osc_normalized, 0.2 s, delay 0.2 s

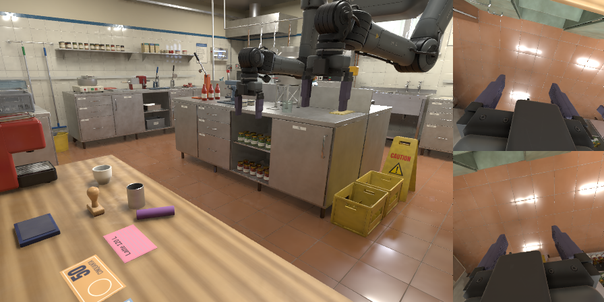R 423 -271 222, 0 0 -100, 0 -100 0, 94. L 527 83 302, 0 0 -100, 0 -100 0, 94. Base. Camera 1209 415 392, -67 -68 -30, -72 70 1

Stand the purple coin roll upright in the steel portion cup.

[0.000, 0.000, 0.000, 0.000, 0.000, 0.000, -1.00, 0.000, 0.000, 0.000, 0.000, 0.000, 0.000, -1.00, 0.120, -0.023, 0.152]
